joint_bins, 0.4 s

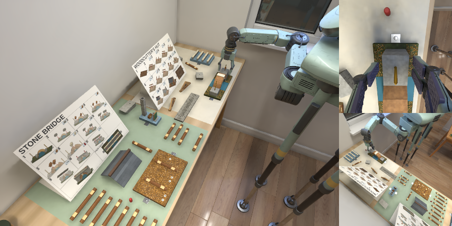R joints 74 103 -83 112 -75 92 112, 656 -128 71, 0 0 -100, -96 -28 0, 65. Torso joints 592. Base. Camera 102 983 887, 48 -50 -72, -72 -69 0

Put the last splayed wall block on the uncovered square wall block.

120 139 145 112 144 145 117 137 127 128 128 128
